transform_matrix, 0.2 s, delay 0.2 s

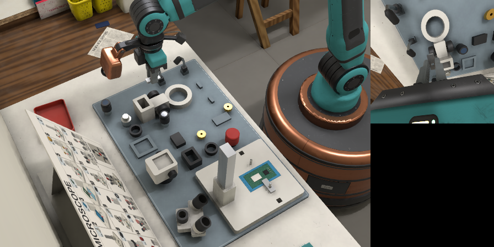R 758 -129 119, 4 0 -100, 9 100 1, 15. Camera 1164 743 1183, -30 -51 -80, -85 53 -2
matrix: -0.995 0.091 0.037 0.758 0.091 0.996 0.002 -0.129 -0.036 0.006 -0.999 0.119; gripper: 0.015

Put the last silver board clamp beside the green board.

matrix: -0.913 0.406 0.026 0.736 0.406 0.914 0.000 -0.074 -0.024 0.010 -1.000 0.116; gripper: 0.000
